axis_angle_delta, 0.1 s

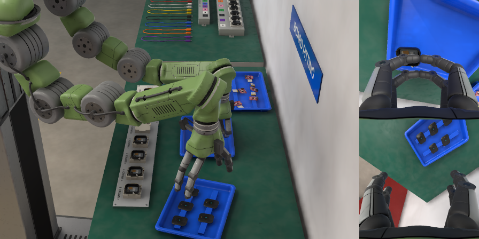R 596 -383 1052, 0 0 -100, 65 76 0, 126, tips 18 -74 147, 18 74 147, -18 74 147, -18 -74 147. L 614 88 850, 0 0 -100, -35 93 0, 0, tips 18 8 130, 18 -6 130, -18 -6 130, -18 6 129. Base. Camera 653 -1370 1883, -10 83 -55, 99 12 0

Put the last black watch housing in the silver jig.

right position: 0.0 0.0 0.0; middle: 0.0 0.0 0.0; ring: 0.0 0.0 0.0
left position: -0.1 0.0 0.2; rotation: 0.04 0.17 -0.99 0.5; thumb: 0.0 -0.4 -0.3; index: 0.0 0.8 -0.4; middle: 0.0 0.7 -0.4; ring: 0.0 -0.7 -0.4
base: 0.0 0.0 0.0
